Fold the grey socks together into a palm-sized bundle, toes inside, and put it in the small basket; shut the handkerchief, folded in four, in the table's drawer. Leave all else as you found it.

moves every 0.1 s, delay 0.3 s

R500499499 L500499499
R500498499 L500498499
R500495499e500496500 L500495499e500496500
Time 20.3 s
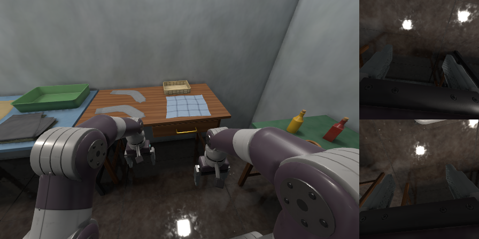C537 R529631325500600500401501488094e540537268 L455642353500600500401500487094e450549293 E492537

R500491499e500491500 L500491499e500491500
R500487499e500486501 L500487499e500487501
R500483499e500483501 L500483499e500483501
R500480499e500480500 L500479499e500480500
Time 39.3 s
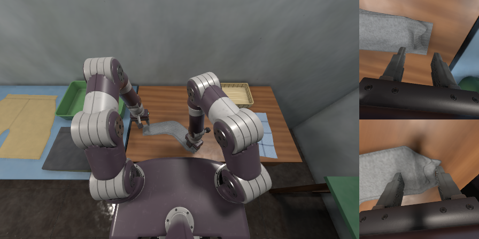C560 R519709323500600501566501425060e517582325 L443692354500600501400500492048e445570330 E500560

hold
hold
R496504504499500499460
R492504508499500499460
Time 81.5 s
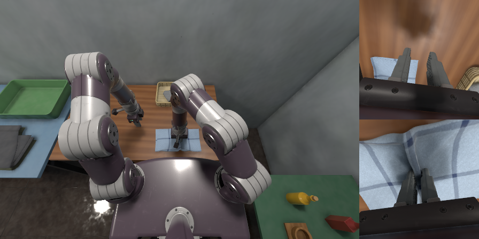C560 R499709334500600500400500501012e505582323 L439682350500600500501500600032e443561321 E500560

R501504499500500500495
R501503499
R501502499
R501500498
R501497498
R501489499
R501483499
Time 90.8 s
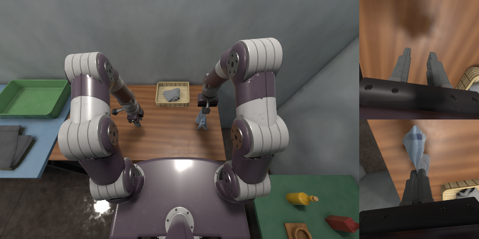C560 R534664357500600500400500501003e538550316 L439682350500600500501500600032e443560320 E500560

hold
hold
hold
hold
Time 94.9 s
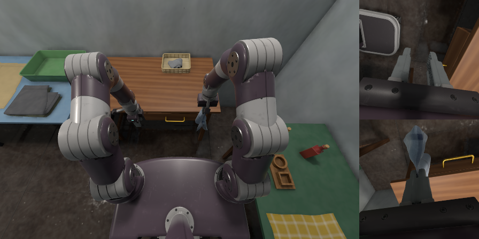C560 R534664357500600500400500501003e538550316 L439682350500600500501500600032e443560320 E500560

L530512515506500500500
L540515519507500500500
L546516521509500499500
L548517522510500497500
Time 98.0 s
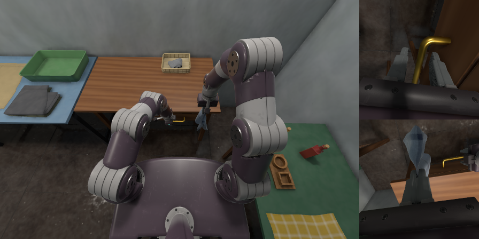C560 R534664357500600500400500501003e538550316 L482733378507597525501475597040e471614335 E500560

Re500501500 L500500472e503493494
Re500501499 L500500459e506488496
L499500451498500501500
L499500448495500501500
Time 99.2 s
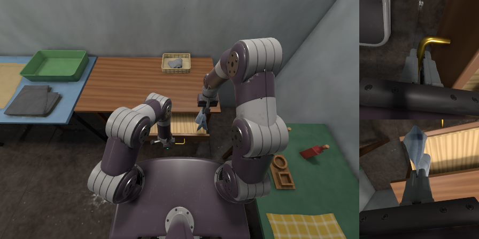C560 R534664357501600500400501501003e538550315 L482733332507599515501485599012e478606325 E500560

L499502474496501501500
hold
L500502497
hold
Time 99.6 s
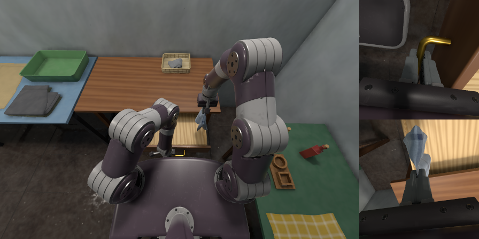C560 R534664357500600500400500501003e538550316 L481733313505600507501493600012e485606319 E500560

hold
R500499499 L500501497500501501526
L500497497
L500484498
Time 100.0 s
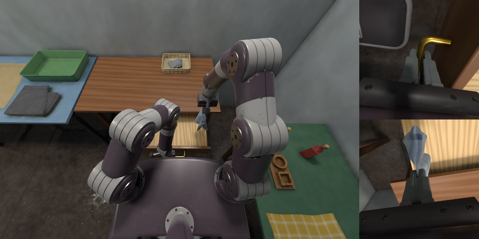C560 R534664357500600500400500501003e538550316 L481733312504600506501494600012e486607319 E500560

L499468500
L496458501
L490455502
L475464506499500501500
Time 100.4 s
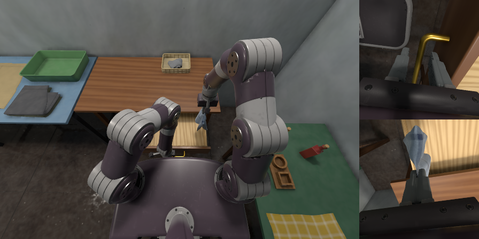C560 R534664357500600500400500501003e538550316 L481728311504600506502494600038e486604318 E500560

L460477511498500502500
L452487513498500503500
L449491513498499503500
L449491513498499502500
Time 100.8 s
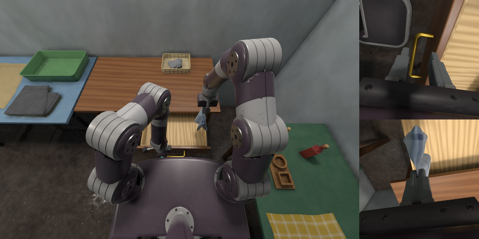C560 R534664357500600500400500501003e538550316 L473711314503600506502494600038e478586319 E500560

L450491512498500502500
L455492511498500502500
L463493510
L478496505499500501500
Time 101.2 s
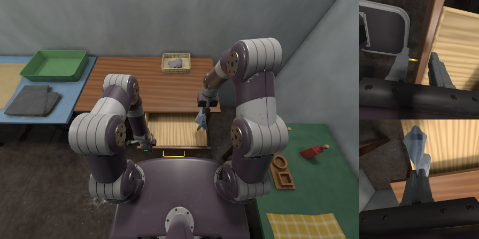C560 R534664357500600500400500501003e538550316 L452707320502600502501498600038e454581324 E500560

L492498501
hold
L501499500
hold
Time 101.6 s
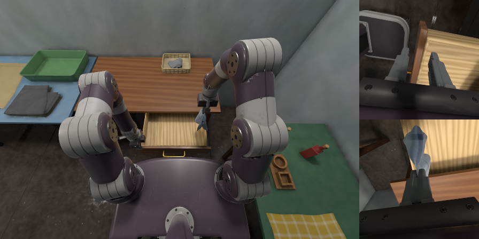C560 R534664357501600500400501501003e539550316 L439705323501600500502500600038e439578323 E500560

R494503500
R480512503
R473524505
R478536504501501501500
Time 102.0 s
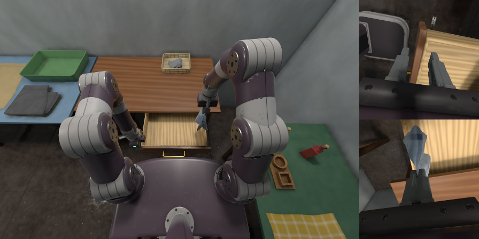C560 R534664357500600500400500501003e538550316 L439705324500600500501500600038e439578324 E500560

R488543502
R498545500
R502544499
R499542499
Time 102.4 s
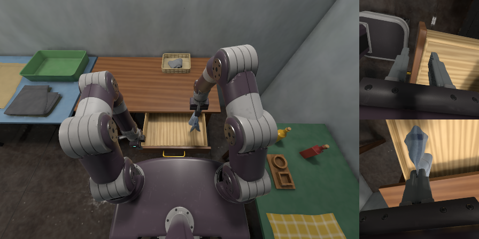C560 R525674360501600500400501502003e532558322 L439705324500600500501500600038e440578324 E500560

R491539499
R481534499
R472529499
R468526499
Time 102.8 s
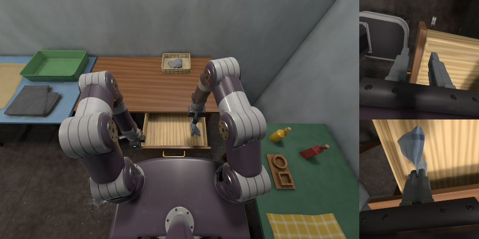C560 R523696360500600500400500502003e529573331 L439705323500600500501500600038e439578323 E500560

R466526499
R465526499
R466526499
R467526499
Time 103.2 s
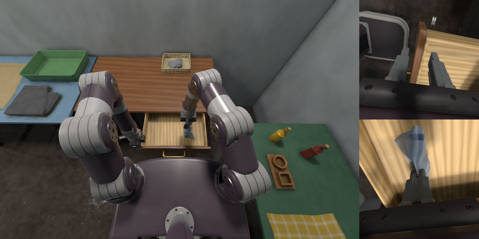C560 R511709360500600500400500502003e521586333 L439705323500600500501500600038e439578323 E500560

R468526499
R470526499
R472525499
R476523499
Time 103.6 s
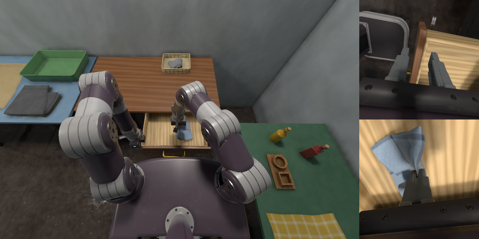C560 R498719360500600500400500502003e511599332 L439705323500600500501500600038e439578323 E500560

R479520499
R483517499
R489512500
R495505499
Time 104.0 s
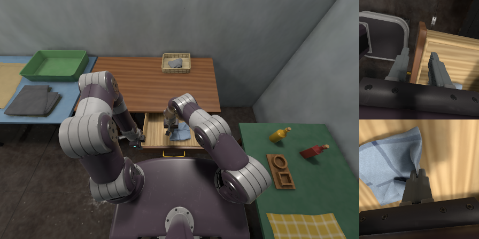C560 R485732360500600500400500502003e504613330 L439705323500600500501500600038e440578323 E500560

hold
hold
hold
R497499500500500500529
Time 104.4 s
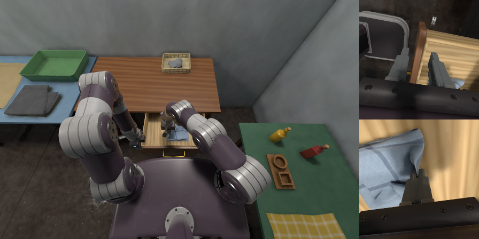C560 R481736361500600501400500502003e501620328 L439705323500600500501500600038e440578323 E500560

R493497500
R488490499
R486481498
R494467499
R506457499
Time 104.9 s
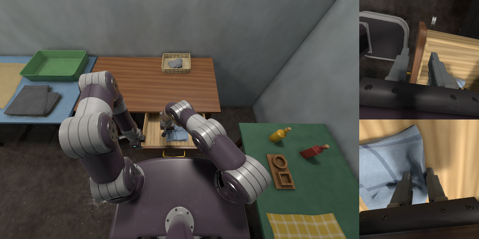C560 R479736361500600501400500502032e501621327 L439705323500600500501500600038e439578323 E500560

R523459497
R538467496
R547475495
R552480494
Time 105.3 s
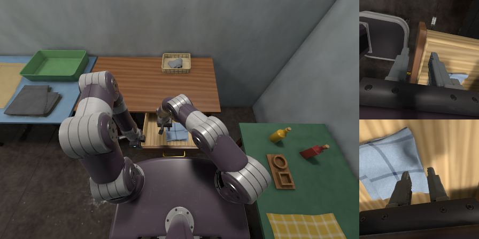C560 R477723361500600501400500502032e499608327 L439705323500600500501500600038e440578323 E500560

R554482494
R554483495
R554484495
R554484494499499499500
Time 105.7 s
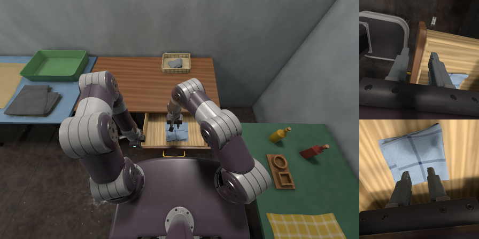C560 R495711359499600501400499502032e509591330 L439705323500600500501500600038e439578323 E500560

R554483493
R554483494
R554484494
R553484494
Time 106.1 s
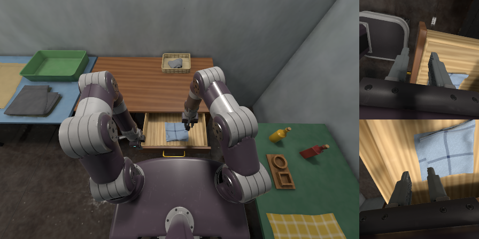C560 R517704356499600501400499501032e524581332 L439705323500600500501500600038e439578323 E500560

R548485494
R540488495
R524493497
R509497498
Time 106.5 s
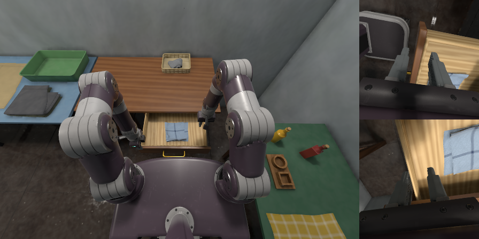C560 R540697354499600501400499501032e541573331 L439705323500600500501500600038e439578323 E500560

hold
hold
hold
hold
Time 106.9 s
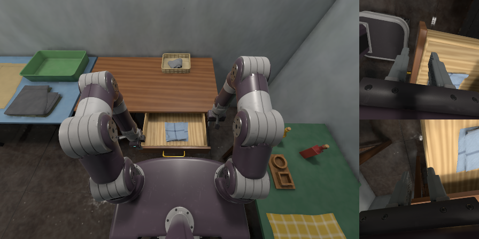C560 R550694352499600500400499501032e549570329 L439705324500600500501500600038e439578324 E500560

L516502493500500500462
L532505486
L543507482
L548508480
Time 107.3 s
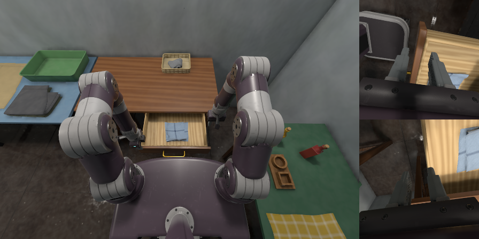C560 R551694352500600500400500501032e549570329 L439705323500600500501500600038e439578323 E500560

L550508479
L550508479
L549508479
L548509479
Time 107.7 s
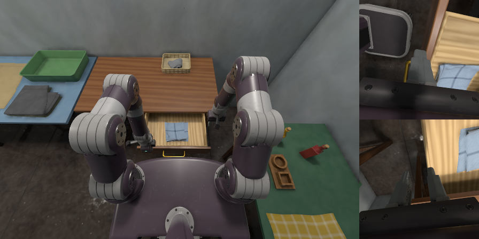C560 R551694352500600500400500501032e549570329 L453708318499600500501500600000e458581324 E500560

L546513480
L541519482
L527529489
L512538496
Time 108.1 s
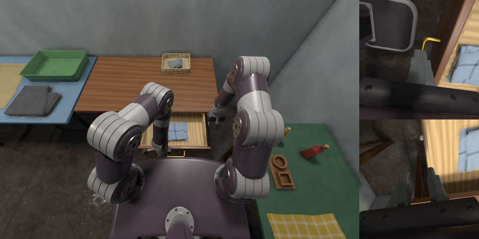C560 R551694352500600500400500501032e549570329 L474712309499600500501500600000e483586316 E500560

L503539502
L500533508
L499519518501501499500
L500506528502501498500
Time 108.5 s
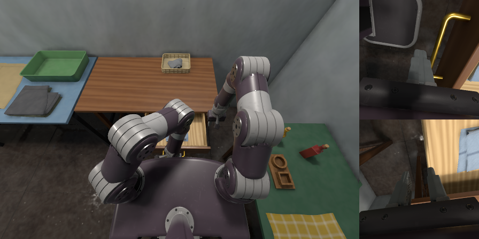C560 R551694353500600500400500501032e548570330 L489725303499600500501500600000e496598310 E500560

L501500539503500498500
L501499548505500497500
L501499554507500497500
L501498555507500497500
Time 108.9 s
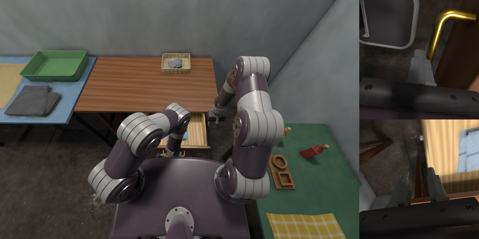C560 R551694352500600500400500501032e548570330 L489734311501600501502499600000e493607315 E500560

L501498555507500497500
L502497555508500498500
L502497554508500498500
L501497553507500498500
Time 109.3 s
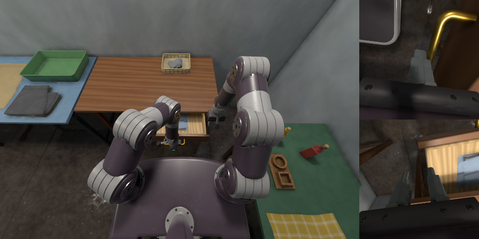C560 R551694353500600500400500501032e549570329 L490735333505600508502492600000e485607324 E500560

L501497548506500499500
L500497542505500499500
L500497534504500499500e497504514
Re500501502 L499496527e498502514
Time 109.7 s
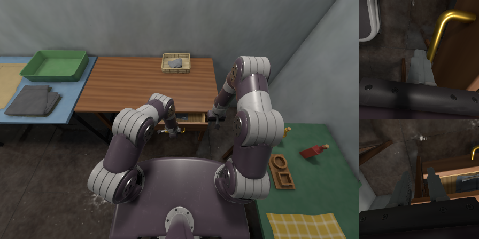C560 R551694352500600500400500501032e549570329 L491735353508598516502483599000e479610329 E500560

L499497521502500500500e497503507
Re500501501 L499497518e497504504
L499497510
hold
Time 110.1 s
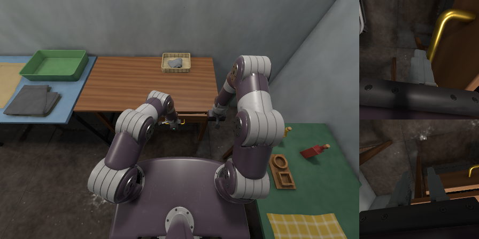C560 R551693352500600500400500501032e549570329 L491734371508597521501478598000e478612334 E500560

hold
L499494492501500500540
L498488482
Re499501501 L491482475499500501500e500475500
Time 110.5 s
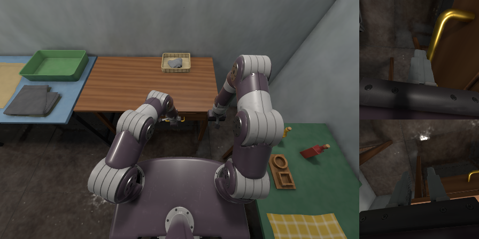C560 R551693352500600500400500501032e548569329 L491733375508597522501478597000e477613335 E500560

Re500500500 L483472480499500501500e495466503
L471472476496500503500
L464471476494499504500
L462470478493499503500
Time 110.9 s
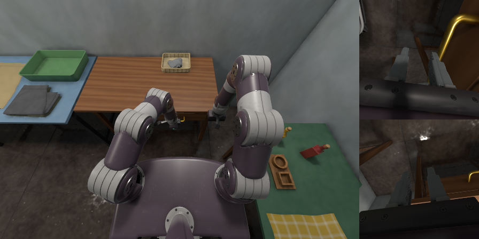C560 R551693352500600500400500501032e548570329 L489730369508597523501477597040e477607335 E500560

L461469478493500503500e473468494
Re500500503 L460469477493500503500e471470486
L460469477493500503500e471471482
L461469478493500502500
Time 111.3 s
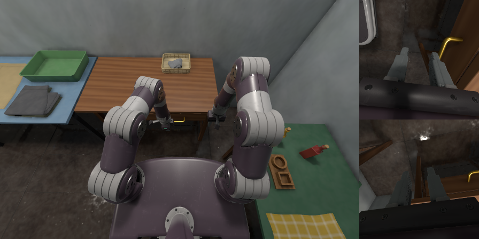C560 R551694352500600500400500501032e549571329 L476717361504599517501483599040e470592335 E500560

L462470478493499501500
L466472480493499501500
L472477482494500501500
L483486488496500501500
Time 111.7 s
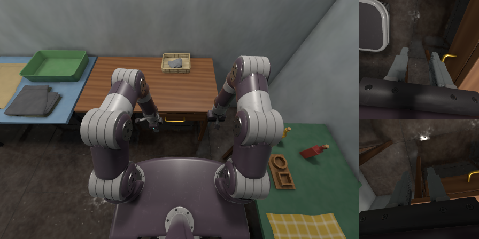C560 R551694352500600500400500501032e549570330 L460703352501600508502492600040e457578329 E500560

L494495493
hold
hold
hold
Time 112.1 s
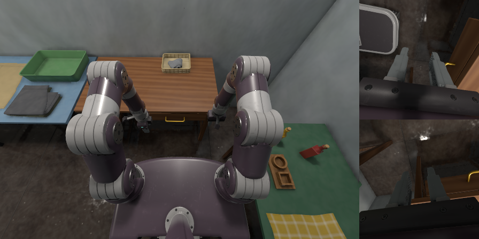C560 R551694352500600500400500501032e549570330 L448694347501600502501498600040e449569325 E500560

hold
hold
hold
hold
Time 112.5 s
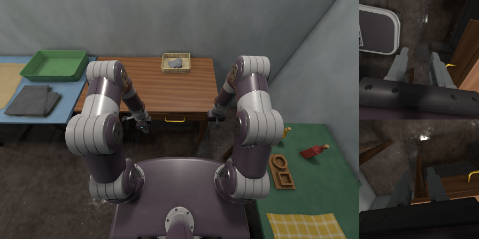C560 R551694352500600500400500501032e549570329 L448694346500600501501499600040e449569325 E500560

hold
hold
hold
hold
